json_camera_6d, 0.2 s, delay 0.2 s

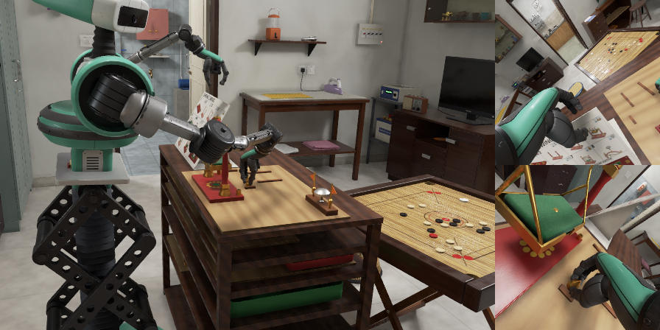R 4 56 1666, -3 96 29, -56 -26 79, 9, tips 15 34 124, 23 59 125, 6 57 125, -10 40 63, -21 39 57. L -127 -331 1820, 4 95 31, -93 14 -33, 36, tips 15 -21 124, 24 -73 126, 7 -72 125, -10 -40 66, -21 -39 60. Base. Camera 563, 3 -96 -29
{"right": {"position": [0.004, 0.056, 1.666], "rotation": [-0.828, 0.139, -0.543, -0.560, -0.256, 0.788], "gripper": 0.009, "thumb": [0.015, 0.034, 0.124], "index": [0.023, 0.059, 0.125], "middle": [0.006, 0.057, 0.125], "ring": [-0.010, 0.040, 0.063], "little": [-0.021, 0.039, 0.057]}, "left": {"position": [-0.127, -0.331, 1.820], "rotation": [0.354, 0.273, -0.895, -0.935, 0.144, -0.325], "gripper": 0.036, "thumb": [0.015, -0.021, 0.124], "index": [0.024, -0.073, 0.126], "middle": [0.007, -0.072, 0.125], "ring": [-0.010, -0.040, 0.066], "little": [-0.021, -0.039, 0.060]}, "base": [0.000, 0.000, 0.000]}

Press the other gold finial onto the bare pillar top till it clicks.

{"right": {"position": [0.003, 0.056, 1.666], "rotation": [-0.828, 0.139, -0.544, -0.560, -0.256, 0.788], "gripper": 0.000, "thumb": [0.016, 0.046, 0.120], "index": [0.022, 0.052, 0.123], "middle": [0.006, 0.051, 0.122], "ring": [-0.010, 0.040, 0.059], "little": [-0.021, 0.039, 0.053]}, "left": {"position": [-0.127, -0.331, 1.820], "rotation": [0.354, 0.273, -0.895, -0.935, 0.144, -0.325], "gripper": 0.036, "thumb": [0.015, -0.021, 0.124], "index": [0.024, -0.073, 0.126], "middle": [0.006, -0.072, 0.125], "ring": [-0.010, -0.040, 0.066], "little": [-0.021, -0.039, 0.059]}, "base": [0.000, 0.000, 0.000]}
